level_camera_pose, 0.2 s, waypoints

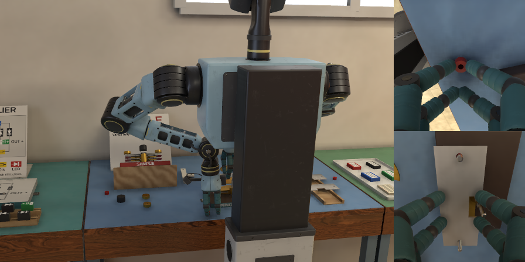R 136 572 1533, 0 100 0, 20 0 -98, 34, tips 19 -24 131, 19 26 131, -19 26 131, -19 -24 131. L 65 649 1372, 8 100 0, 7 0 100, 10, tips 19 15 130, 19 -12 131, -19 -6 128, -19 6 128. Base. Camera 666, 0 26 96, 100 -2 0
R534643633500600500520500402034t500500500i500500500m500500500r500500500 L516662593508600500507500600010t500500500i500500500m500500500r500500500 B500500500

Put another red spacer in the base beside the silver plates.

R534644633500600500520500402019t500515495i500475491m500475491r500522492 L516662593508600500507500600000t500493497i500512495m500506497r500495497
